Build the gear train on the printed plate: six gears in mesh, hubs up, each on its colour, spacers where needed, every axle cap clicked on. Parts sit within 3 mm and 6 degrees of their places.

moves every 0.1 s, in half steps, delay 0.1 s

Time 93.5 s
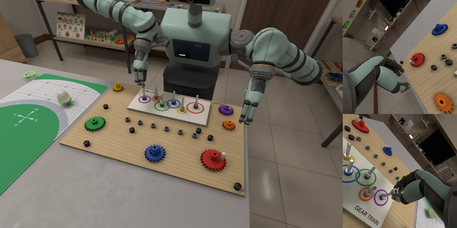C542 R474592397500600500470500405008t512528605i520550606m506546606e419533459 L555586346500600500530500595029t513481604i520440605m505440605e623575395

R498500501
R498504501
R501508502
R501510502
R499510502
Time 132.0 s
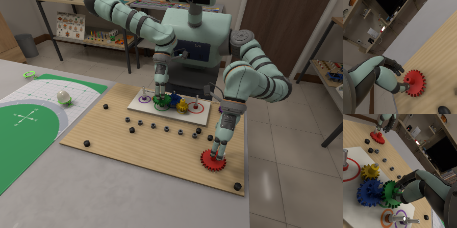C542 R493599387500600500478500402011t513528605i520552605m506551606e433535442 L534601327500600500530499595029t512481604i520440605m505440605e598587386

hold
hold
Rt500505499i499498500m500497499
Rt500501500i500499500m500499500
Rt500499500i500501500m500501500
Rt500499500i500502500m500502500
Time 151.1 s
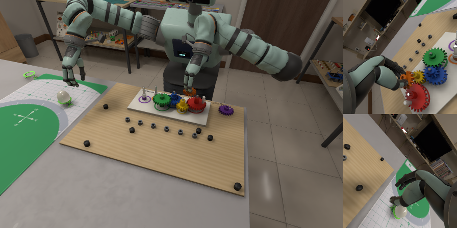C542 R419587388500600500470500405029t513519605i520560605m505560605e404545483 L515587384501600500539499592010t513472604i520450606m505449605e595565385

L406494550501508502500e400490500
L408500550e402498506
L417504543499504502500e410502512
L432508537499504502500e430514510
L459512524
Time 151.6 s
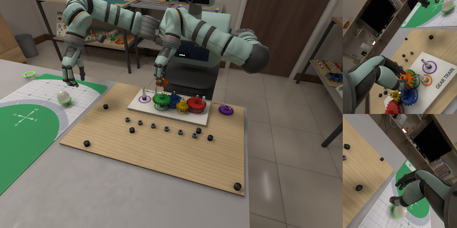C542 R419587389500600500470500405029t513519605i520560605m505560605e404545483 L491587397502600500543499590010t513473605i520450606m505449605e568560387

L482514511
hold
L502500501501502502500
hold
hold
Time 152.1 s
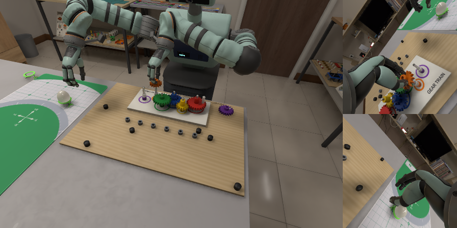C542 R419586389500600500470500405029t513519605i520560605m505560605e404545483 L487590399501600500544500590010t513473605i520450606m505449605e562562388

hold
hold
Lt500487495m500506497
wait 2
Lt501489497i499507498m500505498
Lt501491497i500505498m500504498
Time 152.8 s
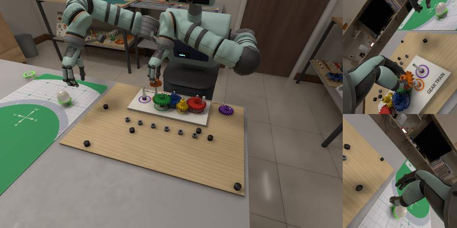C542 R419587389500600500470500405029t513519605i520560605m505560605e404545483 L487590399501600500544500590010t512473604i520450605m505449605e562562388

hold
hold
L504498501
L504500499501500502500
L502504499
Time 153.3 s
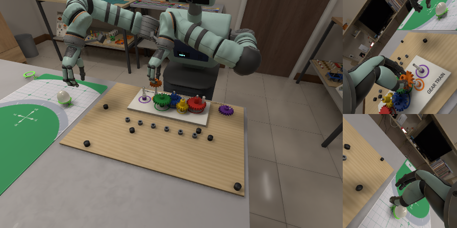C542 R419587389500600500470500405029t513519605i520560605m505560605e404545483 L487590399501600500544500590011t512473604i521450605m505449605e563562388

L502508501
L503510503
L503510503
L502512501
L502514501
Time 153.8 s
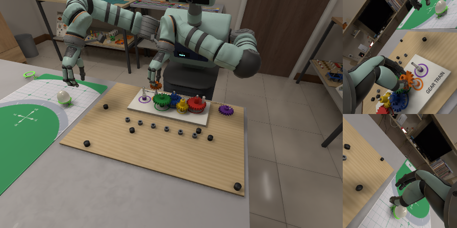C542 R419587389500600500470500405029t513519605i520560605m505560605e404545483 L487593399500600500544500590011t512473604i521450605m505449605e563565387

L503512503
L501506502
L501502502t502490498i498505499
L502498501
hold
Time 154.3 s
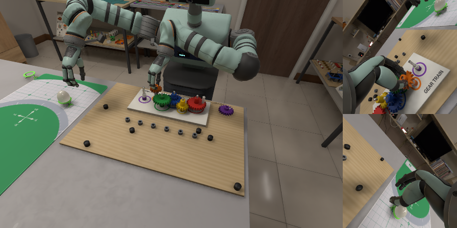C542 R419587389500600500470500405029t513519605i520560605m505560605e404545483 L487596399500600501544500590011t512473604i521450605m505449605e563567387

hold
hold
hold
hold
L503500503498504501500
L503502503498506501500
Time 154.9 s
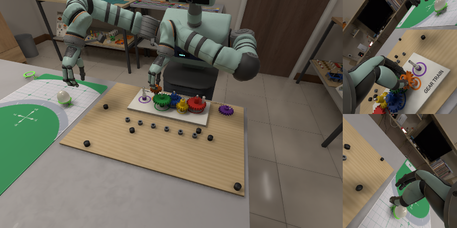C542 R419587389500600500470500405029t513519605i520560605m505560605e404545483 L487596399500600500544500590011t513473605i520450606m505449605e563567387

L502504501
L502506501
L502508501
L502508501
L502504501
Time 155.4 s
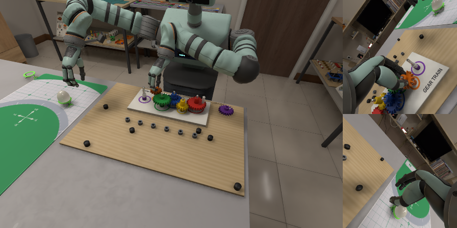C542 R419587389500600500470500405029t513519605i520560605m505560605e404545483 L487598399500600500547500588011t513473605i520450606m505449605e564570387

L502502501
hold
hold
hold
Lt500495499i500503499m500502499
Lt499500500i500501500m500501500
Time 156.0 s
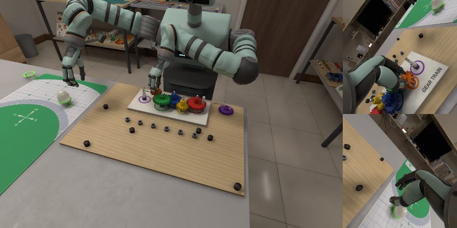C542 R419587389500600500470500405029t513519605i520560605m505560605e404545483 L487600399500600500547500588011t513473605i520450606m505449605e564570387

Lt500501500i500499500m500499500
Lt500501500i499498500m500498500
Lt500502500i499497500m500497500
Lt500503500i500497500m500496500
Lt500508499i500490499m500492500
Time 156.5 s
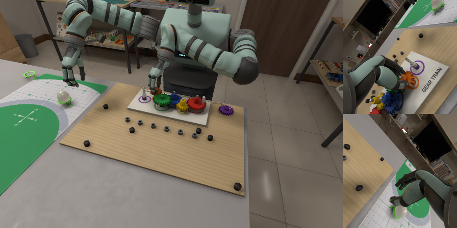C542 R419587389500600500470500405029t513519605i520560605m505560605e404545483 L487600399500600500547500588015t513475605i520448606m505447605e564571387

Li500492499m500494500
Lt500504499i500495499
Lt500501500i500499500
L505486503e500506500
L511466501
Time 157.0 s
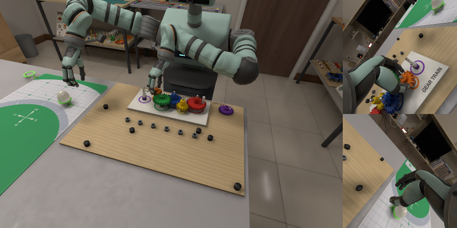C542 R419587389500600500470500405029t513519605i520560605m505560605e404545483 L487600399500600500547500588029t513482604i520440605m505440605e564571387

L532454497
L562452490
L585460485e578484490
L597472484e591498492
R502496501 L601484483501500498500e599506498
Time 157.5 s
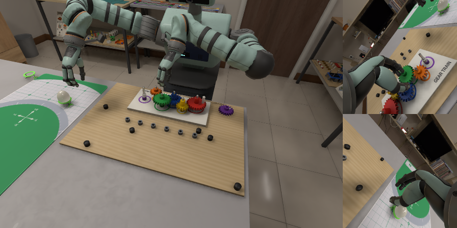C542 R419586389500600500470500405029t513519605i520560605m505560605e404545483 L499590396499600499547501588029t513482604i520440605m505440605e575564385

L601490483e604512505
L602498485e606520513
L604504484e608528520
L603508482e607536529
L601514483
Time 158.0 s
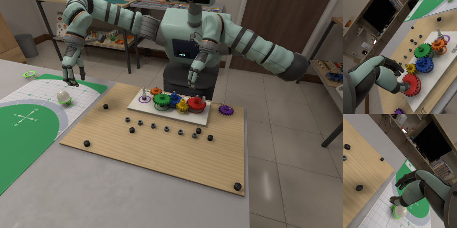C542 R419586389500600500470500405029t513519605i520560605m505560605e404545483 L526588391499600500547501588029t513482604i520440605m505440605e604567387

L599522483
L597528484499498498500
L585536485e590542565
L568546489e567546559
L546544493e544538543
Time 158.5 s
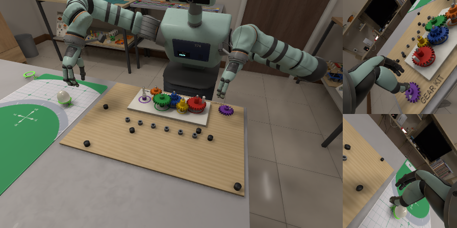C542 R419586389500600500470500405029t513519605i520560605m505560605e404545483 L551596386499600500546501589029t513482604i520440605m505440605e633576402

L520532498
L506520500
L501512502
L501508502
L501504502
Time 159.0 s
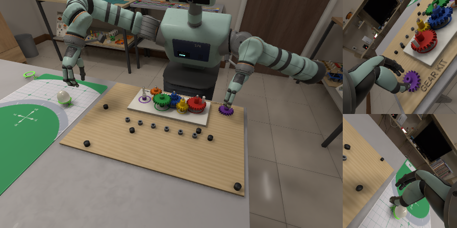C542 R419586388500600500470500405029t513519605i520560605m505560605e404545483 L557605385500600500546500589029t513482604i520440605m505440605e640583409

hold
L501498502
L501498502
hold
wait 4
L501504502
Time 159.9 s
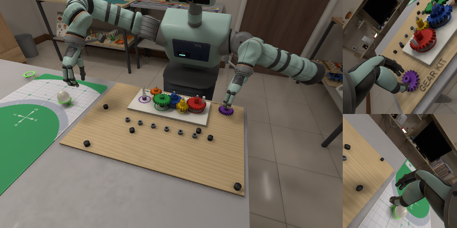C542 R419586389500600500470500405029t513519605i520560605m505560605e404545483 L557606385500600500546500589029t513482604i520440605m505440605e640583409

L499512502
L499514502
L501512502
L501508502
L501502502
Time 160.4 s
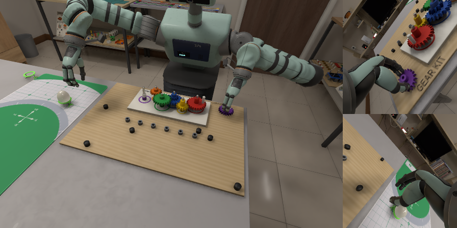C542 R419586388500600500470500405029t513519605i520560605m505560605e404545483 L557609385500600500546500589029t513482604i520440605m505440605e640586409

hold
Lt500497500i500503500m500502500
Lt500495500i500505500m500505500
Lt500495500
Lt500496500i500505500m500505500
Lt500496500i500505500m500505500
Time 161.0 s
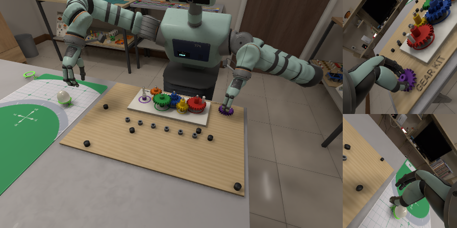C542 R419586389500600500470500405029t513519605i520560605m505560605e404545483 L557610385500600500546500589020t513477604i520444605m505445605e640586409

L501498502t500496500i500505500m500505500
Lt500496500i500505500m500505500
Lt499500500i500502500m500501500
Lt500495499i499502499m500502499
Lt501490497i499504498m500504498
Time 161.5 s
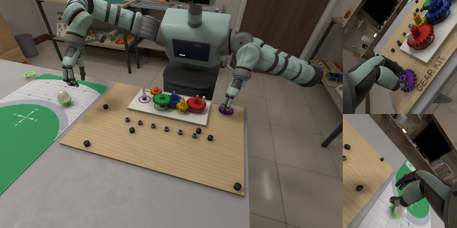C542 R419586389500600500470500405029t513519605i520560605m505560605e404545483 L557610385500600500546500589014t513475605i520449606m505448606e640586409

Lt501486495i499506497m500506497
Li499506498
Lt501487496i499507498m499507497
Lt501490497i499505499m499506498
Lt500492498i499504499m499505498
Lm500505498
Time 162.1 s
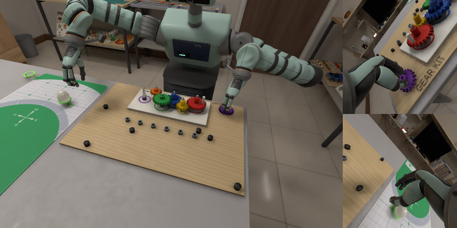C542 R419586389500600500470500405029t513519605i520560605m505560605e404545483 L557610385500600500546500589011t513473604i520450605m505449605e640586409

hold
L501482502502500501500
L501458502e493480492
L487438504500498500500e478464473
L462424507500496500500e452450449
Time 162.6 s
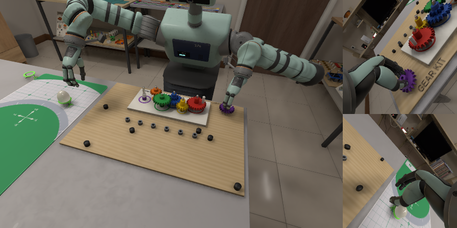C542 R419586388500600500470500405029t513519605i520560605m505560605e404545483 L557606385500600501546499589012t513474604i520450605m505449605e640584409

L438426510500496500500t501490497e428448433
L420438513500496500500t501489497i499505499m500506498e404452428
L408450514500494500500t501487496i499506498e390456432
L403458516499492502500m500507497
L399466519499492502500
